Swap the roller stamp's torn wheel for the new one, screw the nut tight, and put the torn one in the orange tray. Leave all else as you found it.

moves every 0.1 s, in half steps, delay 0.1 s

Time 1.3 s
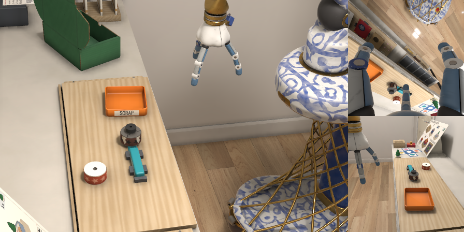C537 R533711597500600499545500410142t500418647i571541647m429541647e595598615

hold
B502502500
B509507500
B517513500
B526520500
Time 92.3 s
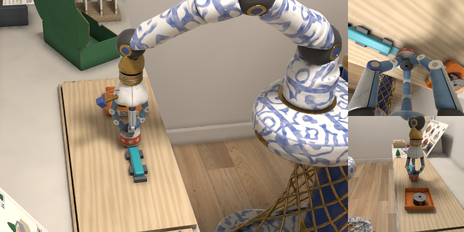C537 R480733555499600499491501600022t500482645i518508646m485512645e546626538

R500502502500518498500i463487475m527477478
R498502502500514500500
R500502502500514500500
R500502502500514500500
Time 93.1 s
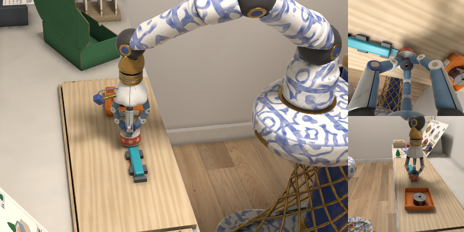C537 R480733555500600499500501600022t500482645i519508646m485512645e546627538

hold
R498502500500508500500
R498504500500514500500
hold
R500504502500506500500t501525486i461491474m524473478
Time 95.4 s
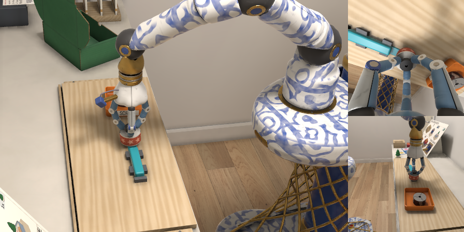C537 R480733555500600499484501599028t500478646i521510647m482513646e546626539

R500472502t500485501i512508500m485507500
R502450502t500482501i515510500m483508501
R502432502
R506416501
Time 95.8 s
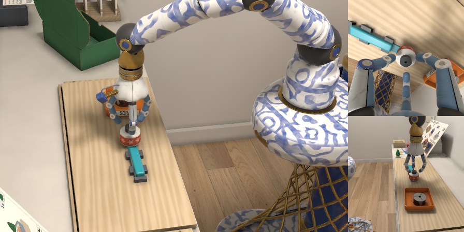C537 R480724555499600499482501598065t500459647i535520647m466521647e549621541

R514408503m497501500
R525412506
R533422507
R533438507
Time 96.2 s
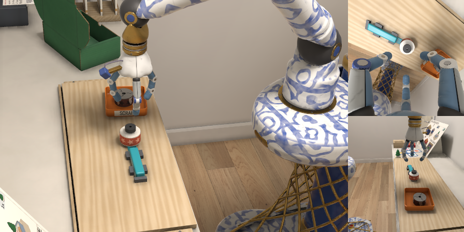C537 R483708556499600499482501598070t500457647i538521647m463522647e559612544

R527458505
R517476504
R508490501
hold
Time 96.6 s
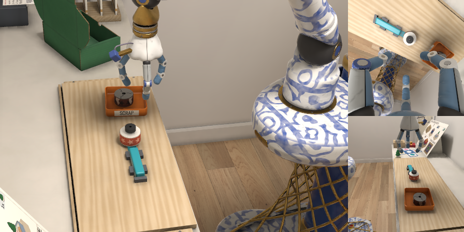C537 R488700557499600499482501598070t500457647i538521647m463522647e564608546

hold
hold
hold
hold
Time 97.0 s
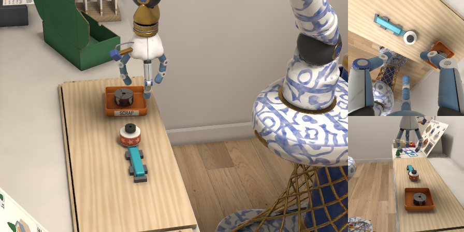C537 R488700557500600499482501598070t500457647i538521647m463522647e563608546

hold
hold
hold
hold
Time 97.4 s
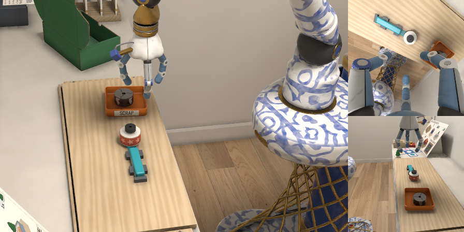C537 R488700557500600499482501598070t500457647i538521647m463522647e563608546

hold
hold
hold
hold
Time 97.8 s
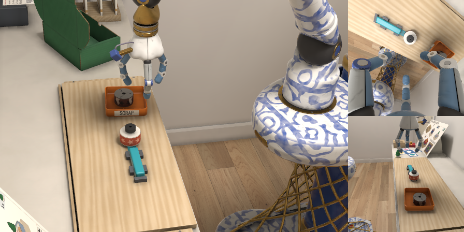C537 R488700557500600499482501598070t500457647i538521647m463522647e563608546

done
